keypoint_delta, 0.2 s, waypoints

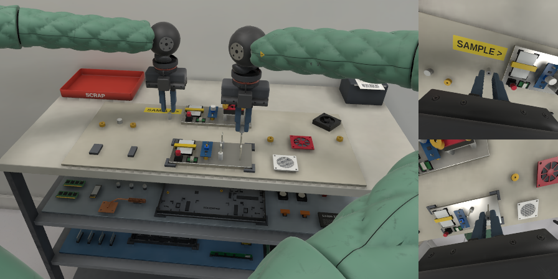R 87 480 740, -1 100 0, 100 1 -9, 11. L -119 520 905, 0 100 0, 100 0 -10, 18. Camera 569, 0 58 82, 100 -1 0

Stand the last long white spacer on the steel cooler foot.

R500503500510499499489499501 L501513500505501500493500501
